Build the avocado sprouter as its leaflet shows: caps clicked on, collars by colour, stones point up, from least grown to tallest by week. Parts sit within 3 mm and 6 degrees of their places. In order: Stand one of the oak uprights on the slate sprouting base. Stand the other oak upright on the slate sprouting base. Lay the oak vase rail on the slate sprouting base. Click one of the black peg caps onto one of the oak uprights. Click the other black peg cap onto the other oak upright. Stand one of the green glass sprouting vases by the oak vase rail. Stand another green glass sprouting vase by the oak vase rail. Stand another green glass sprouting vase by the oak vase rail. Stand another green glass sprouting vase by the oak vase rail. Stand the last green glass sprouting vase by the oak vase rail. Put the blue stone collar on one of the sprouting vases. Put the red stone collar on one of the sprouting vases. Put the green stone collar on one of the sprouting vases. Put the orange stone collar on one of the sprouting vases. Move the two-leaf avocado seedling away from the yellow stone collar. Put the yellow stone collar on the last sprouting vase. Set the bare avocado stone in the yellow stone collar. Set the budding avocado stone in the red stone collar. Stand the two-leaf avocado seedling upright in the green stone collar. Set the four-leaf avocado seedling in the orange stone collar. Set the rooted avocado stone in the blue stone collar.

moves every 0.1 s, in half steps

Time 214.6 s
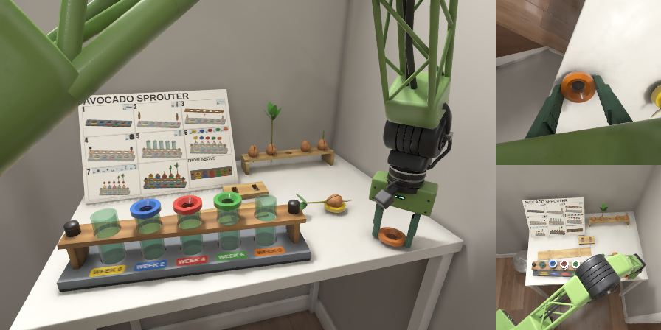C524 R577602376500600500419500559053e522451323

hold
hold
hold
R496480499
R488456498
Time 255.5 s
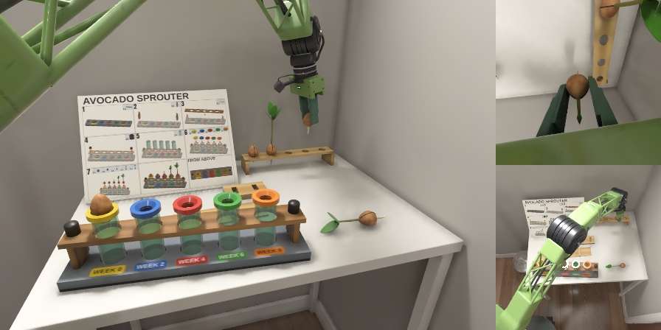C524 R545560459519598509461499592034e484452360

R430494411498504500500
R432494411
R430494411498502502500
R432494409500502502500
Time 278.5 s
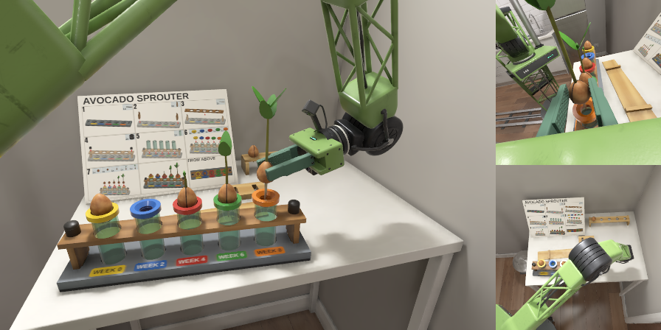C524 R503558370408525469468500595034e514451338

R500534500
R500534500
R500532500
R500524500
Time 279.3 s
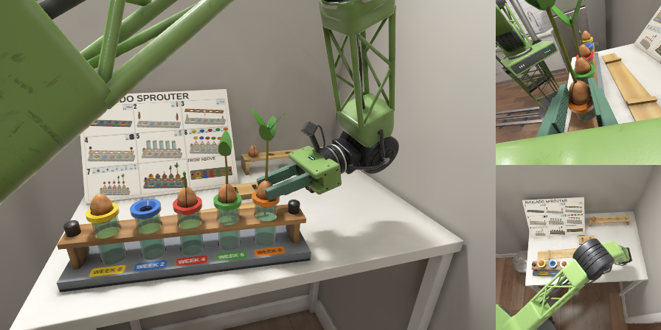C524 R503567370408524469468500595034e516457341

R500500500
R500500500500500500500
hold
hold
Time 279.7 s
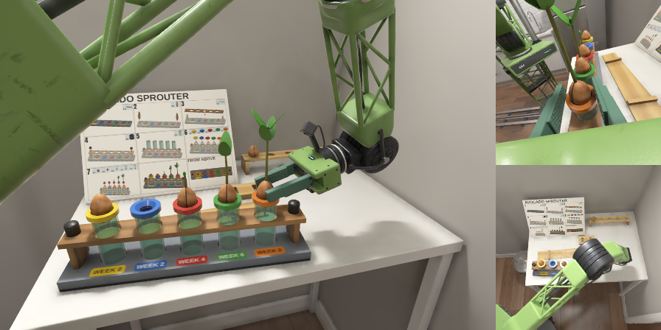C524 R503567370408525468468501595046e516457341

R512496504
R525492508
R533490511
R532488517
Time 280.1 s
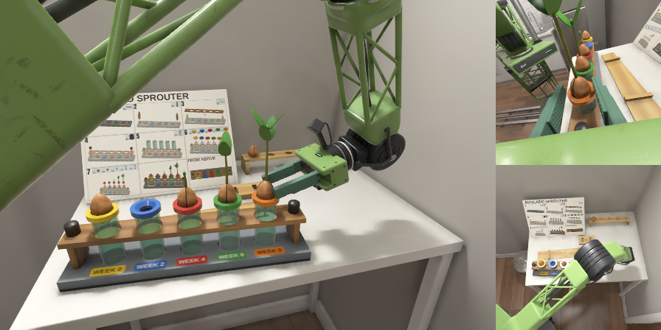C524 R508565372408525468468501595046e518458340

R521486537503494494500
R506486557506488487500
R493498576512476475500
R492512584517466464503
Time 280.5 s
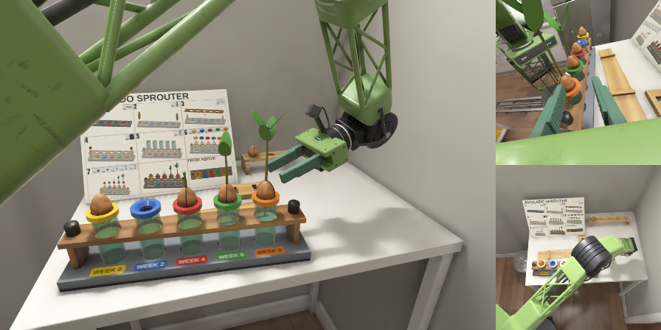C524 R511563383415536461458500591046e512458346

R491522590522462461503
R493522590525462463503
R495524592527462464500
R494522596531462466500
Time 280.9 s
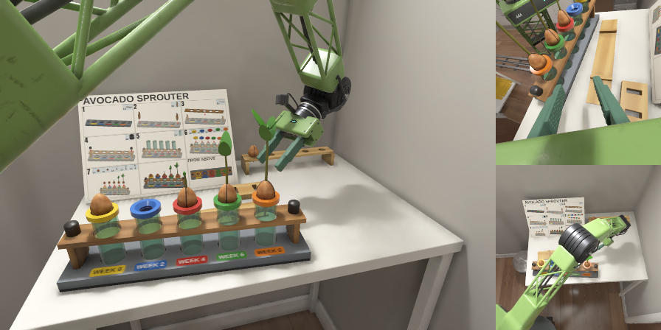C524 R510568403442564450435500576050e497458357

R494520596535460469500
R498522599536460471504
R495520602538460473500
R495520604540462475500
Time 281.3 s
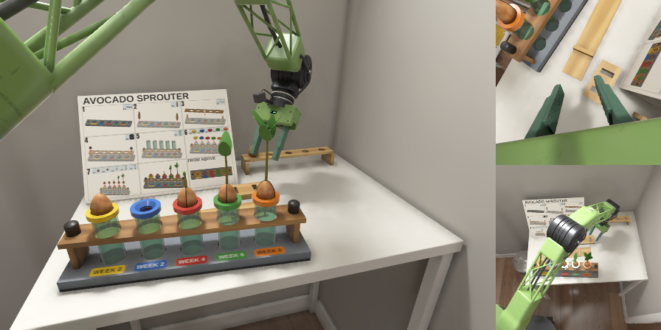C524 R509572424472586456415499553054e483457364

R493518606542462478500
R491516606543460480500
R491516608545460484500
R488514609544462488500
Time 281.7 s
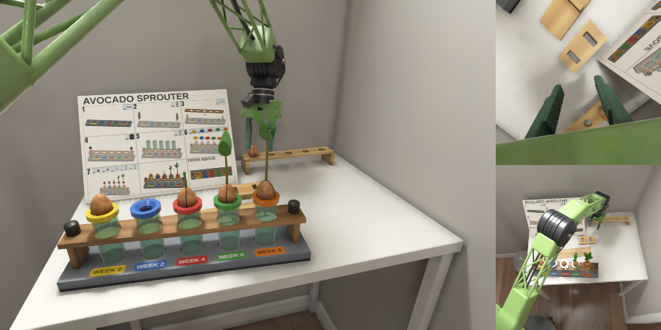C524 R507576447494598480404500526054e473456367

R487512605537470493500
R486510595527480496500
R490510571514490498500
R491508549506496499500
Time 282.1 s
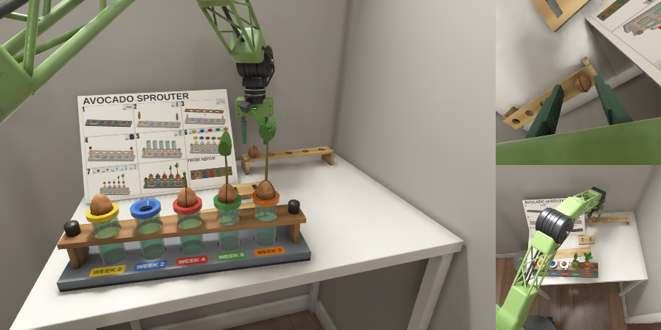C524 R505578467500600499401500510054e469460372

R494504525
hold
hold
R500500500
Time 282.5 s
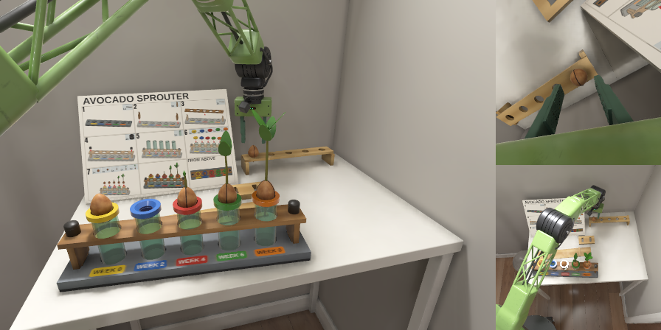C524 R504578470500600500400500510054e469463374

hold
hold
hold
R500512502
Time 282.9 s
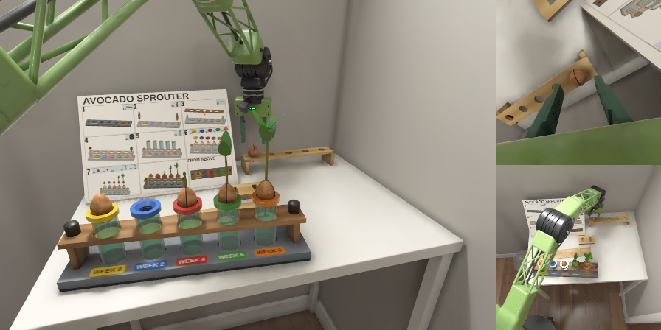C524 R504578470500600500400500510054e469463374

R500528502
R500542502
R500546500
R500538500
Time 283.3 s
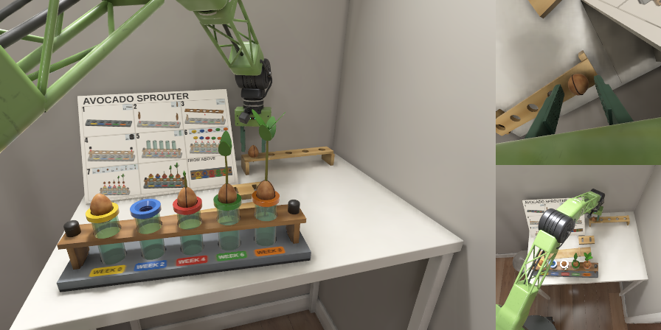C524 R504587471500600500400500510054e470467376

R500524500
R500508500
hold
R500500500500500500469
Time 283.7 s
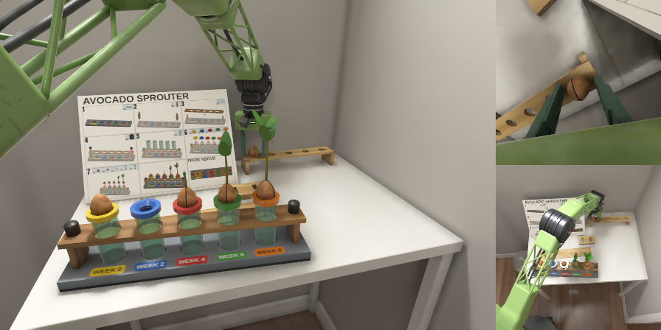C524 R504589471500600500400500510054e470468377

hold
R500500500
hold
hold
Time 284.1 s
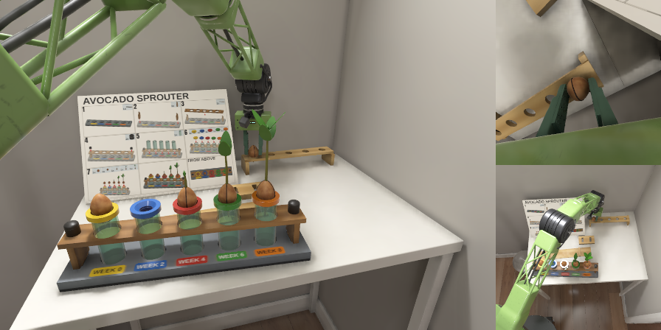C524 R504589471500600500400500510034e470468377

hold
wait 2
R500476500
R500452500
R500426500
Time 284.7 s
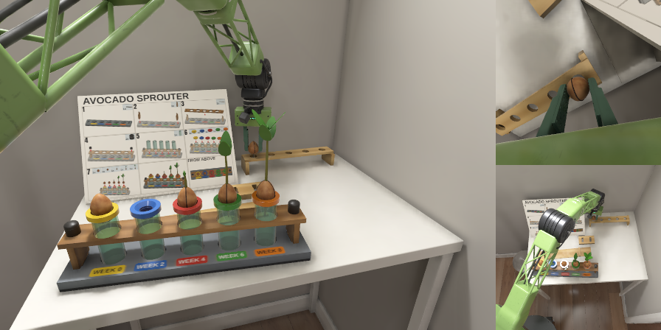C524 R504584471500600500400500510034e469465375

R500416500
R497402493
R492398483500498500500
R483406463
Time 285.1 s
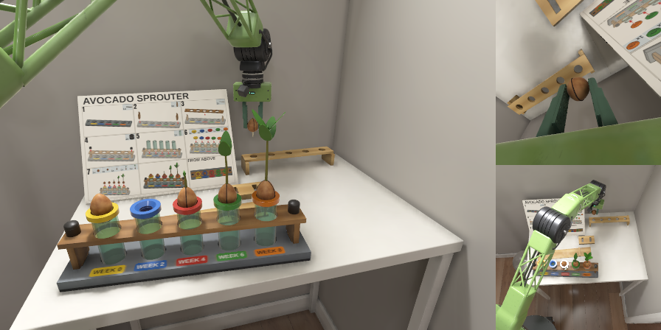C524 R503564469500600500400500509034e467455369

R472424441500498500500
R463450422500498500500
R458476409498498502500
R455496405498498502500
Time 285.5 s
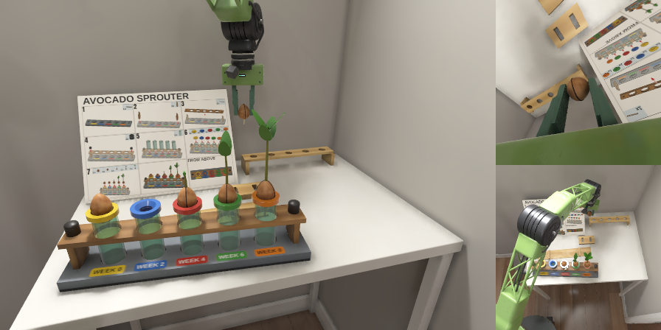C524 R496552453500600501400500508034e461436356

R455506403
R454510400498498500500
R455512403
R453510402498498502500
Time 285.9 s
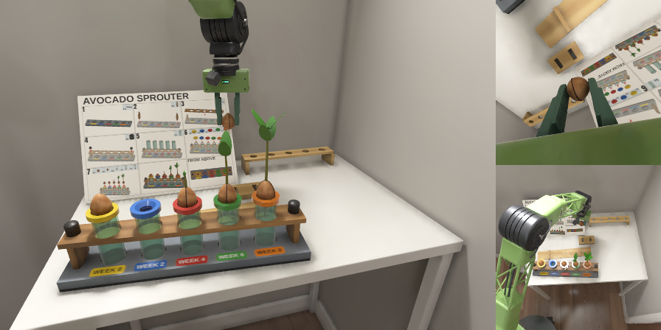C524 R486554432500600500400500506034e456423344

R453510402500496502500
R453510402
R455510403498498500500
R455510403498498500500
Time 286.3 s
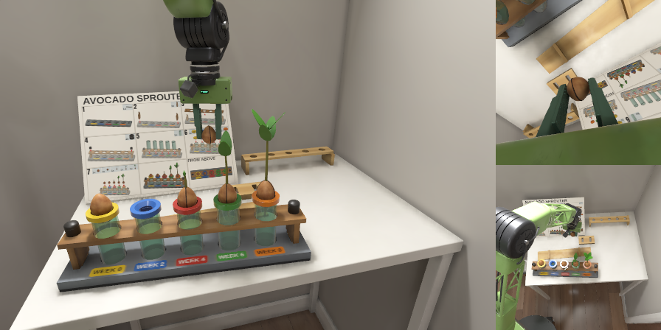C524 R475557411500600500400500504034e450412332

R455510403
R455510403498498500500
R455512405
R453510404500498502500
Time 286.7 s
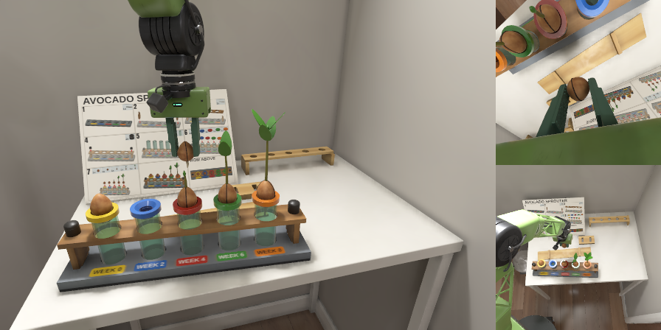C524 R465559390500600500400500503034e445405322

R453510402500498502500
R457510405
R460510413498498500500
R469506433
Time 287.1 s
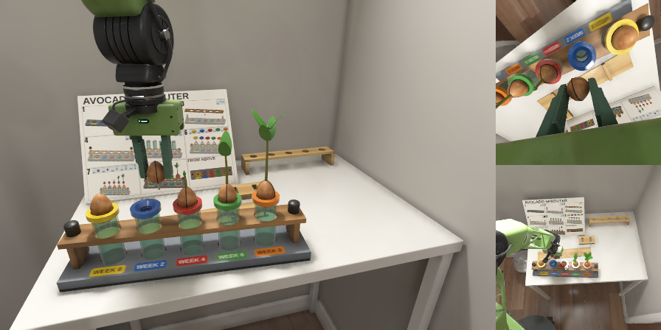C524 R456562369500600500400500502034e440399313

R478504454
R489504476
hold
hold
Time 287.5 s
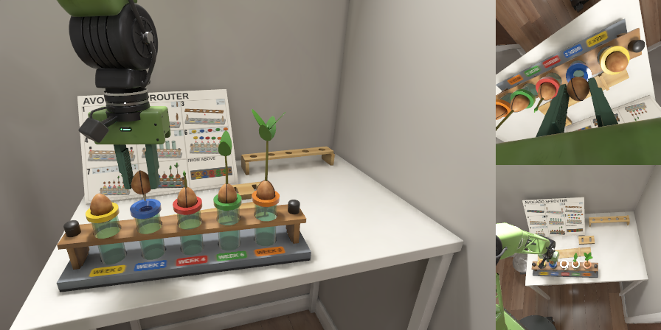C524 R453562363500600500400500501034e439397310

hold
hold
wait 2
R498510500
R498520500502500500500
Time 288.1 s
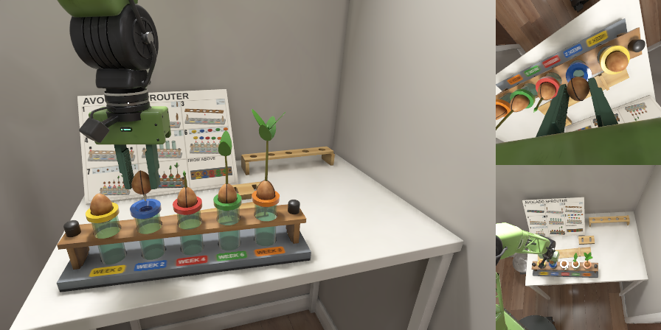C524 R453563363500600500400500501034e439398311

R500526500
R500526498
R500528500
R500528500
